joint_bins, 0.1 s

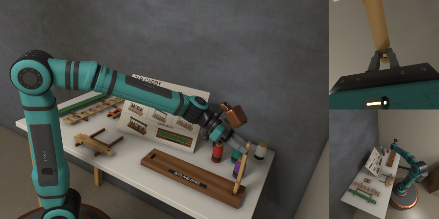R joints 48 -8 116 -77 37 91, 403 -580 227, 4 -93 -37, 100 5 0, 23. Camera -428 -718 735, 78 45 -44, 54 -84 10

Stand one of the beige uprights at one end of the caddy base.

128 129 129 125 127 131 1
